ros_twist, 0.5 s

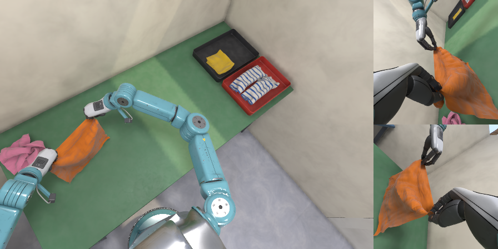R 646 -116 1089, 32 10 -94, 35 91 21, 0, tips 16 42 124, 21 57 125, 4 49 126. L 576 105 1088, 33 8 -94, -58 80 -14, 0, tips 14 -36 125, 23 -48 125, 3 -46 125. Base. Camera 169 -84 1939, 23 -34 -91, -63 -76 13

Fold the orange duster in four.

right_twist: {linear: {x: 0.022, y: 0.007, z: 0.050}, angular: {x: 0.03, y: -0.07, z: 0.00}}
right_gripper: {position: 0.000}
right_thumb: {thumb_x: 0.000, thumb_y: 0.000, thumb_z: 0.000}
right_index: {index_x: 0.000, index_y: 0.000, index_z: 0.000}
right_middle: {middle_x: 0.000, middle_y: 0.000, middle_z: 0.000}
left_twist: {linear: {x: 0.023, y: 0.008, z: 0.049}, angular: {x: 0.03, y: -0.07, z: 0.00}}
left_gripper: {position: 0.000}
left_thumb: {thumb_x: 0.000, thumb_y: 0.000, thumb_z: 0.000}
left_index: {index_x: 0.000, index_y: 0.000, index_z: 0.000}
left_middle: {middle_x: 0.000, middle_y: 0.000, middle_z: 0.000}
cmd_vel: {linear: {x: 0.000, y: 0.000}, angular: {z: 0.000}}
